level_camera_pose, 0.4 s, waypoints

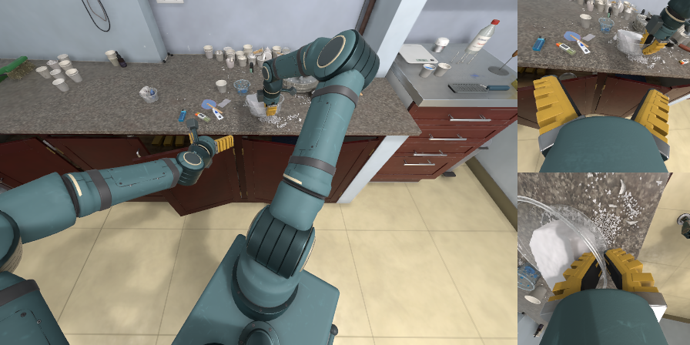R 46 544 705, -4 98 17, 22 18 -96, 1. L -154 474 469, 14 36 92, 99 -3 -14, 87. Camera 611, 0 82 57, 100 0 0
R512636426496598517522518404001 L461618367514536592599497486087

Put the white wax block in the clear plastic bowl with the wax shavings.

R521636437496598518521519404000 L461618367514537592599496486087
